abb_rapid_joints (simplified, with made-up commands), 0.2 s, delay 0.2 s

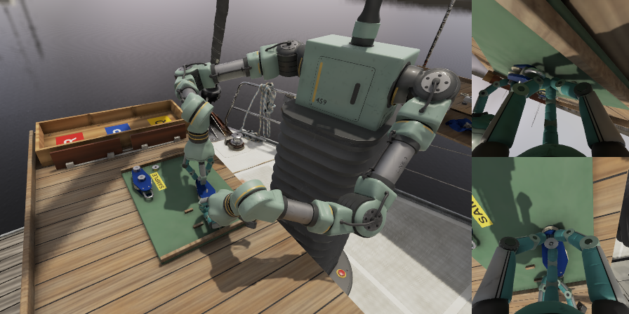R joints 67 50 -77 114 -141 112 86, 440 -250 911, 0 0 -100, -49 87 0, 21, tips 0 -17 145, 18 6 146, -16 14 147. L joints 45 3 -43 77 -142 93 74, 514 -133 892, -5 -70 -71, 54 58 -61, 0, tips 0 8 146, 6 -3 146, -7 -3 146. Torso joints 416. Base. Camera 870 279 1465, -62 -54 -57, -68 73 5
T_ROB_R: MoveAbsJ [67.4,50.4,-76.7,114.1,-141.5,112.0,86.1], v10, fine, tool0;
T_ROB_R: g_MoveTo 21.4;
T_ROB_R: Set_thumb [0.0,-16.5,145.3];
T_ROB_R: Set_index [17.6,5.6,146.0];
T_ROB_R: Set_middle [-15.6,14.2,146.6];
T_ROB_L: MoveAbsJ [45.1,2.5,-43.5,77.0,-142.2,93.3,74.4], v10, fine, tool0;
T_ROB_L: g_MoveTo 0.0;
T_ROB_L: Set_thumb [0.0,8.1,146.3];
T_ROB_L: Set_index [6.1,-3.3,146.4];
T_ROB_L: Set_middle [-6.7,-3.0,146.4];
Set_torso [415.7];
Set_base [0.0,0.0,0.0];

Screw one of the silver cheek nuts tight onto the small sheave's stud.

T_ROB_R: MoveAbsJ [69.9,50.8,-76.2,115.2,-139.8,114.3,85.2], v80, fine, tool0;
T_ROB_R: g_MoveTo 25.5;
T_ROB_R: Set_thumb [0.0,-19.5,145.3];
T_ROB_R: Set_index [19.7,8.4,145.9];
T_ROB_R: Set_middle [-17.5,14.2,146.2];
T_ROB_L: MoveAbsJ [45.0,2.5,-43.5,77.0,-142.2,93.2,74.5], v10, fine, tool0;
T_ROB_L: Set_thumb [0.0,5.1,144.8];
T_ROB_L: Set_index [3.1,-0.3,144.4];
T_ROB_L: Set_middle [-2.7,0.0,144.4];
Set_base [-0.1,0.0,0.0];
